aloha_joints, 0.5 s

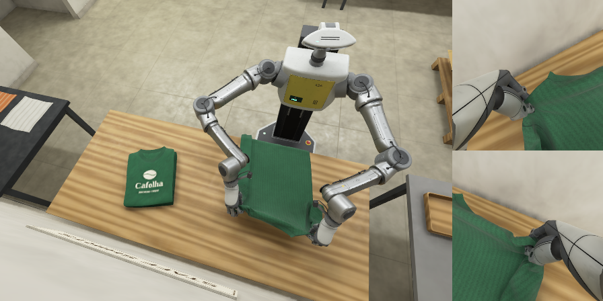R joints 71 58 -68 97 68 -56 66, 754 -196 126, -9 31 -95, 100 0 -9, 3, tips 23 70 123, 29 81 136, 7 97 135, -12 97 132. L joints 73 43 -63 83 61 -67 60, 803 139 127, -9 -18 -98, -100 0 9, 0, tips 18 -46 134, 27 -56 136, 6 -52 136, -11 -51 132. Torso joints 638. Base. Camera 1012 -129 1220, -42 -18 -89, -28 96 -6
[1.277, 0.748, -1.097, 1.441, 1.069, -1.175, 1.052, 0.00, 0.018, -0.046, 0.134, 0.027, -0.056, 0.136, 0.006, -0.052, 0.136, -0.011, -0.051, 0.132, 1.240, 1.018, -1.191, 1.693, 1.186, -0.971, 1.150, 0.03, 0.023, 0.070, 0.123, 0.029, 0.081, 0.136, 0.007, 0.097, 0.135, -0.012, 0.097, 0.132, 0.638, 0.000, 0.000, 0.000]

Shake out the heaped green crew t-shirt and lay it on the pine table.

[1.277, 0.752, -1.097, 1.448, 1.068, -1.177, 1.056, 0.00, 0.023, -0.086, 0.110, 0.018, -0.029, 0.123, 0.005, -0.040, 0.128, -0.011, -0.052, 0.132, 1.240, 1.022, -1.190, 1.699, 1.184, -0.972, 1.154, 0.00, 0.026, 0.085, 0.110, 0.025, 0.064, 0.132, 0.007, 0.096, 0.135, -0.012, 0.096, 0.132, 0.638, 0.067, 0.000, -0.001]
